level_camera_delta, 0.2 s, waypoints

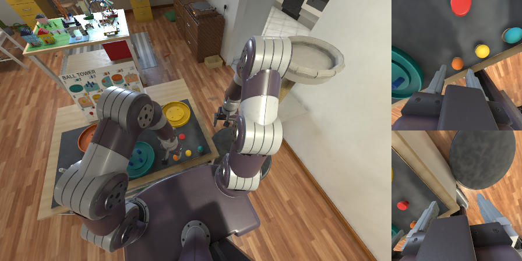R 158 649 420, 0 100 0, 100 0 -7, 94. L -117 717 271, 0 100 -1, 93 0 -36, 50. Base. Camera 1570, 0 86 51, 100 0 0

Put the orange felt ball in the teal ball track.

R500500500 L502542500500499500500 B500500500
